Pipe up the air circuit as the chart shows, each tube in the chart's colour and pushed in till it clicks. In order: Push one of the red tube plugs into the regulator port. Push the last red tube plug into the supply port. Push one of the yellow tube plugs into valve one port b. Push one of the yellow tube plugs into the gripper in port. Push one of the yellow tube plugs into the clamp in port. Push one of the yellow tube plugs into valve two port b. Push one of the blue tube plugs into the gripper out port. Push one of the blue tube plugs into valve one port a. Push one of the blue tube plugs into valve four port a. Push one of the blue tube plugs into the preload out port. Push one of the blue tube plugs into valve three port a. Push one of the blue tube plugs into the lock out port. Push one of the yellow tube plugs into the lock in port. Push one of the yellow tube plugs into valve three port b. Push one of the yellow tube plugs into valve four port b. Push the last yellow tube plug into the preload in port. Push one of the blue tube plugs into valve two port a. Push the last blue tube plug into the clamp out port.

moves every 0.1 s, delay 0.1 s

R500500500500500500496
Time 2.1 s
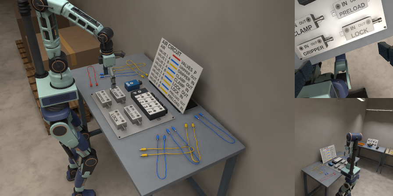C538 R449728582500600500538499408138e371622603

R506501511500499500500
R515501528500497501477
R515503544499493503500
R507505555498487505461
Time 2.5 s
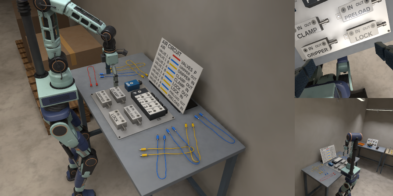C538 R454729596497600498545500411111e375622605

R497506559497483506500
R489507559496480506460
R483509558495478506500
R479511555495477507460
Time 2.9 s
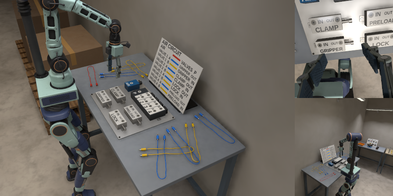C538 R450732618491599490567499426069e379623610

R477512552494476507465
R475512550493475506475
R473513549493474505500
R471515546492475505500
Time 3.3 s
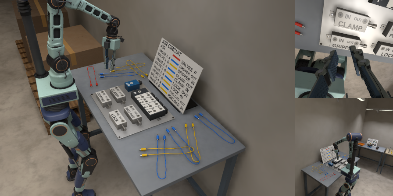C538 R439737640489596475589499455031e384624617

R468518545491475504500
R467519543492476503500
R465521539492476502500
R462524537492477501500
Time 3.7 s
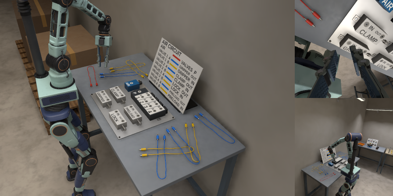C538 R424746659497591458600500492031e388627631

R461528534493479500500
R459532530494480500500
R461535522495484500500
R465537515496489500500e493518538
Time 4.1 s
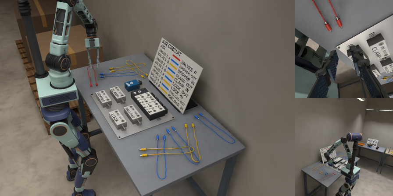C538 R405761673512585449597500523031e389634649

R473536507498494500500
R481533502
R490523500
R496509500
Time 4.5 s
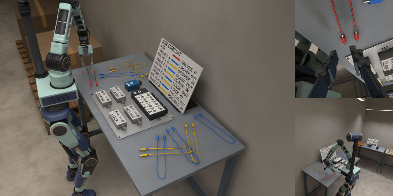C538 R398773674514584448597500526031e387641661

hold
R500500500
R501500500500500500496
R502506496498499499500
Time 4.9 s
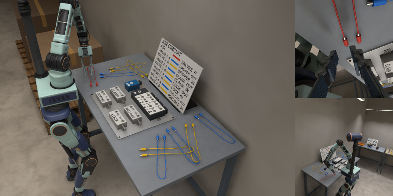C538 R398773674514584448596500526027e387641661

R504514489494498498500
R505521487491497497500
R505524490490497497500
R504522492492498498500
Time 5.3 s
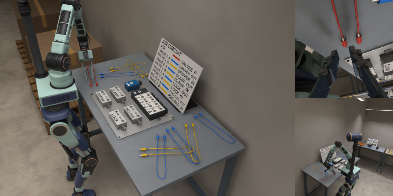C538 R400783669519576438595500530027e388649671

R502517494
R501512497
R501510498
R500506500
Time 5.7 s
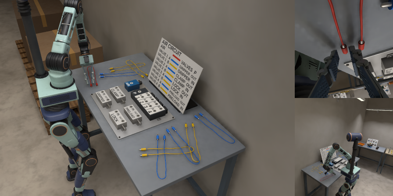C538 R401788667520575437595500530027e388654676

hold
R500500500
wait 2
R500501500
R500502500
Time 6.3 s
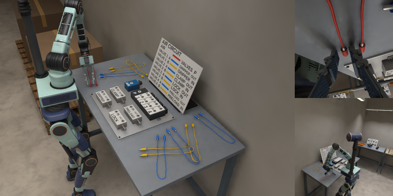C538 R401788668520576437595500530027e389655676

R500503501
hold
hold
R500502500
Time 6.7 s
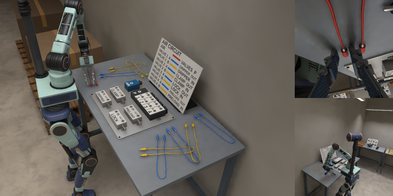C538 R401789668520575437595500530027e389655676

R500504500
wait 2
R500504500500500500490
R500504500500500500490
R500504500501500500490
R500504500501500501490
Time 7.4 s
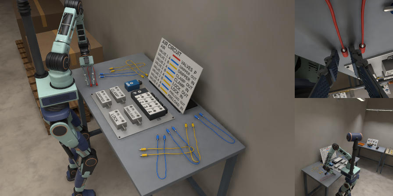C538 R401789668520575437595500530017e388656677

R500503500501500501492
R501503500501500500493
R501503500500500500493
R500503500500500500493
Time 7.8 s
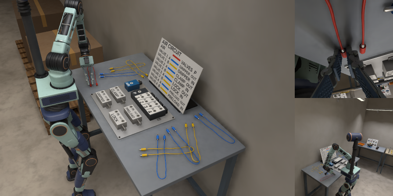C538 R400789668520575437595500530013e388656677

R502493500502500501500
R505475499505501502500
R514460494510503503500
R526458489517504505500
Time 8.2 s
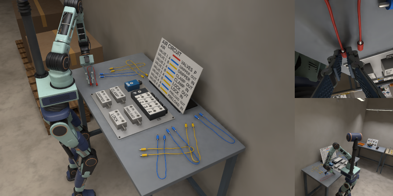C538 R403780667517580443596500528013e390645666

R537463486523505506500
R542471484525507507500
R545477484527507507500
R545482485528507505500
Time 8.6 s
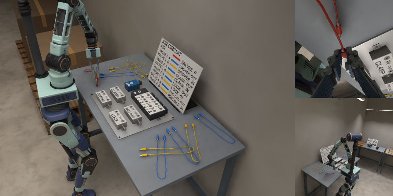C538 R421766660504597476598501519013e391628632

R544484486528507504500
R542486486526506503500
R542488487526505502500
R543490487526505502500
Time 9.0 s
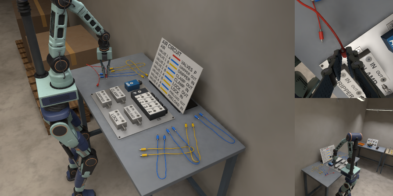C538 R439760654498599516599501510013e389624617

R546491487527506501500
R551492487527506501500
R553494487526505500500
R553502491523505499500
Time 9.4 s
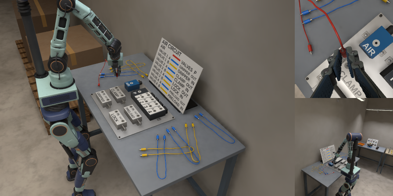C538 R457757649498587548600501503013e406629609

R546511497518504498500
R529520507510503499500
R511524513e527517500
R501517512e514509505
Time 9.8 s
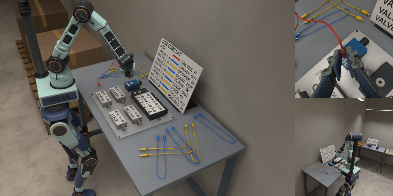C538 R474764649501575567600500497013e423639604

Re504503503
hold
hold
hold
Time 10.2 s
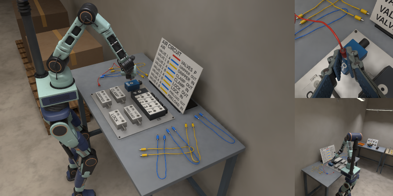C538 R474765650502575566600500497013e424639605

hold
R500500501501500500500
R500500501
hold
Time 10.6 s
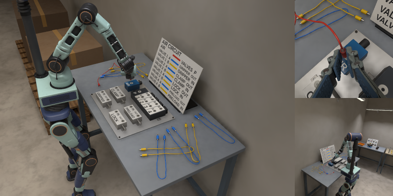C538 R474765650502575567600500497013e424639604

hold
R502507502
R504513504
R504513503
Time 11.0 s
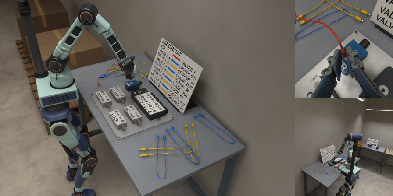C538 R474767651502574567600500497013e427641604

R502509501
R500506499
R499505499
R500504500
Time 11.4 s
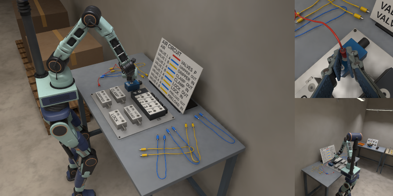C538 R475771652502574567600500497013e429643604

R500504500
hold
R500503500
hold
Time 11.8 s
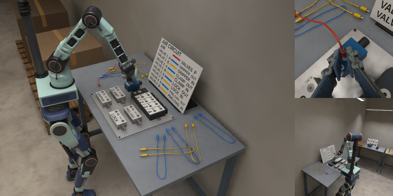C538 R475771652502574567600500497013e430643604

hold
R499505500
R499507500
R500508499
R500509499
